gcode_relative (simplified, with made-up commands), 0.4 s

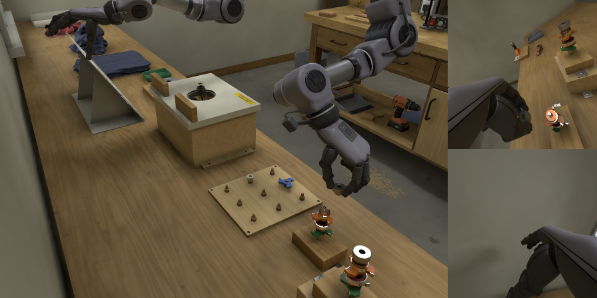R 680 -174 1189, 58 -12 -80, 66 -50 56, 96, tips 15 -12 123, 26 105 124, 5 106 125, -16 106 122, -40 102 103. L 307 519 997, 0 0 -100, 42 -91 1, 18, tips 15 -28 124, 22 -61 126, 5 -61 125, -12 -42 56, -28 -40 51. Base. Camera 795 921 1463, -40 -75 -53, -87 49 -3

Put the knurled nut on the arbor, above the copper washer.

T2 G91 G1 X36.1 Y7.1 Z-6.2 A0.1 B0.0 C25.3 S3.3
